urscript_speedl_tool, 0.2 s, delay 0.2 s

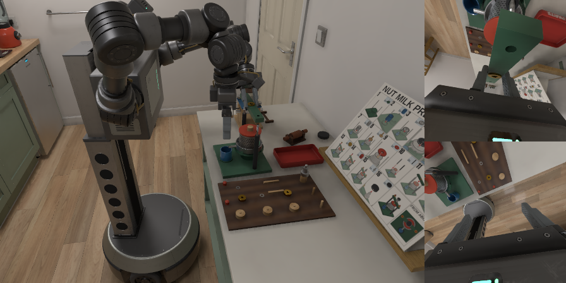R 33 424 711, 0 100 0, -2 0 -100, 110. L 141 510 996, 12 75 -66, 98 0 18, 31. Base. Camera 768, -1 56 83, 100 2 0

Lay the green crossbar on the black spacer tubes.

speedl(in_tool([0.000, 0.000, 0.000, 0.00, 0.00, 0.00]), a=5) # right
rq_move(0) # right
speedl(in_tool([0.004, 0.000, 0.003, 0.02, -0.01, -0.01]), a=5) # left
rq_move(255) # left
set_base([0.000, 0.000, 0.00])
